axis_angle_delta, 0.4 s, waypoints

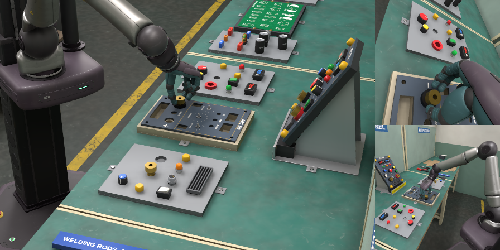R 472 236 51, 0 0 -100, -21 98 0, 32, tips 15 23 124, 23 70 125, 6 71 125, -10 40 66, -22 39 59. Base. Camera 1744 -600 870, -71 48 -51, 56 83 0

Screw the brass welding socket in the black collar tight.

position: 0.1 -0.2 -0.1; rotation: 0.00 0.00 1.00 27.6; gripper: 2.0; thumb: 0.0 0.6 0.0; index: 0.0 -0.5 0.0; middle: 0.0 -0.9 0.0; ring: 0.0 0.0 0.0; little: 0.0 0.0 -0.1
base: 0.0 0.0 0.0
